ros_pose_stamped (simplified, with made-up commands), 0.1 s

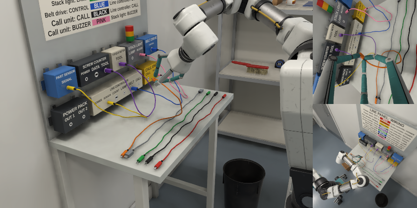R 575 -117 192, 72 -26 -64, -61 21 -77, 13, tips 0 -24 200, 7 1 197, -7 1 197. Base. Camera -56 759 584, 54 -73 -41, -81 -58 -4
pose: {position: {x: 0.5748, y: -0.1170, z: 0.1922}, orientation: {x: -0.524, y: 0.740, z: -0.345, w: 0.243}}
gripper: {position: 0.0131}
thumb: {thumb_x: 0.0000, thumb_y: -0.0244, thumb_z: 0.1996}
index: {index_x: 0.0073, index_y: 0.0009, index_z: 0.1968}
middle: {middle_x: -0.0071, middle_y: 0.0009, middle_z: 0.1968}
base: {forward: 0.0000, left: 0.0000, turn_left: 0.000}

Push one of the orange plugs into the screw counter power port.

pose: {position: {x: 0.5781, y: -0.0487, z: 0.2051}, orientation: {x: -0.590, y: 0.689, z: -0.321, w: 0.274}}
gripper: {position: 0.0104}
thumb: {thumb_x: 0.0000, thumb_y: -0.0245, thumb_z: 0.1996}
index: {index_x: -0.0046, index_y: -0.0001, index_z: 0.1928}
middle: {middle_x: 0.0056, middle_y: -0.0005, middle_z: 0.1928}
base: {forward: 0.0001, left: 0.0000, turn_left: 0.000}
